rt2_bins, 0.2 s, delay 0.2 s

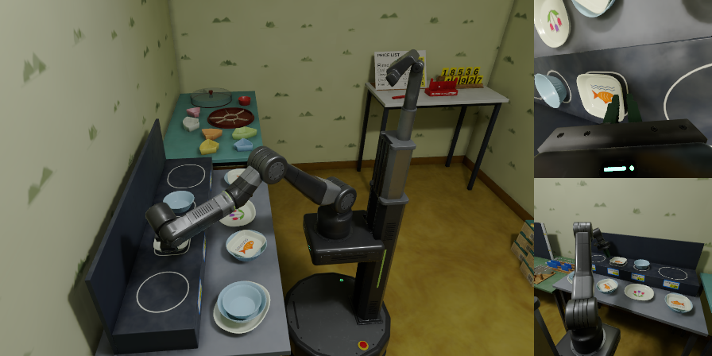R 691 208 161, 1 -43 -90, 0 90 -43, 13. Base. Camera 439 1198 1055, -7 -84 -54, -100 8 -1

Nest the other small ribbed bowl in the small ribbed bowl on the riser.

0 99 139 123 156 125 122 226 128 128 128
